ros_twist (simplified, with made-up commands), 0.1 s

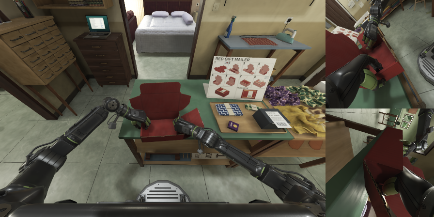R 485 -99 845, 91 5 -42, -4 100 3, 0, tips 15 38 124, 23 51 126, 6 51 125, -10 43 56, -22 42 51. L 433 117 854, 1 -7 -100, -8 99 -7, 23, tips 15 -28 125, 24 -66 126, 7 -66 125, -10 -40 65, -22 -39 59. Base. Head 0 49. Camera 99 0 1401, 66 0 -75, 0 -100 0

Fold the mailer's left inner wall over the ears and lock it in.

right_twist: {linear: {x: -0.004, y: 0.001, z: 0.005}, angular: {x: 0.00, y: 0.00, z: 0.00}}
right_gripper: {position: 0.000}
right_thumb: {thumb_x: 0.000, thumb_y: 0.000, thumb_z: 0.000}
right_index: {index_x: 0.000, index_y: 0.000, index_z: 0.000}
right_middle: {middle_x: 0.000, middle_y: 0.000, middle_z: 0.000}
right_ring: {ring_x: 0.000, ring_y: 0.000, ring_z: 0.000}
right_little: {little_x: 0.000, little_y: 0.000, little_z: 0.000}
left_twist: {linear: {x: 0.001, y: -0.005, z: 0.007}, angular: {x: 0.00, y: 0.00, z: 0.00}}
left_gripper: {position: 0.023}
left_thumb: {thumb_x: 0.000, thumb_y: 0.000, thumb_z: 0.000}
left_index: {index_x: 0.000, index_y: 0.000, index_z: 0.000}
left_middle: {middle_x: 0.000, middle_y: 0.000, middle_z: 0.000}
left_ring: {ring_x: 0.001, ring_y: 0.000, ring_z: 0.009}
left_little: {little_x: 0.000, little_y: 0.000, little_z: 0.000}
cmd_vel: {linear: {x: 0.000, y: 0.000}, angular: {z: 0.00}}
head: {pan: 0.00, tilt: 0.00}
